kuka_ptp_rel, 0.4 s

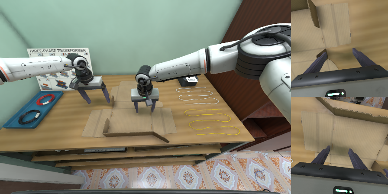R joints 102 4 -120 82 -77 61 -110, 486 5 54, 9 1 -100, -5 100 0, 78. L joints 98 42 -113 78 -80 73 -144, 543 291 69, 0 -1 -100, -4 100 -1, 110. Torso joints 400. Base. Head 0 47. Camera 150 0 529, 68 0 -73, 0 -100 0

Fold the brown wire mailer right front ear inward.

R: PTP_REL {A1 5.08, A2 11.84, A3 0.12, A4 13.56, A5 1.73, A6 2.30, A7 -0.49}
R: GRIP(76.1)
L: PTP_REL {A1 1.23, A2 5.77, A3 -3.88, A4 16.29, A5 -6.03, A6 -5.17, A7 11.12}
